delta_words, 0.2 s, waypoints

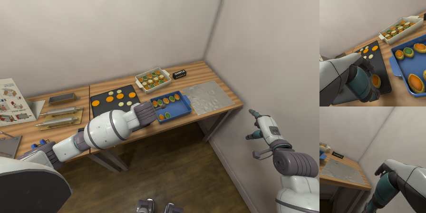R 480 583 317, 9 83 55, 14 -56 82, 86, tips 21 -14 152, 22 130 153, 9 54 93. L -113 653 391, 0 100 0, 62 0 -78, 55, tips 22 -20 153, 33 -96 154, 9 -95 155. Base. Head 9 53. Camera 1519, 0 80 60, 100 0 0

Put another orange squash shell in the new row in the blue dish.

R right 0 open 1t500500500i500500500m500500500 L left 6 down 11 away 8 open 7t500504500i500496500m500496500 B500500500
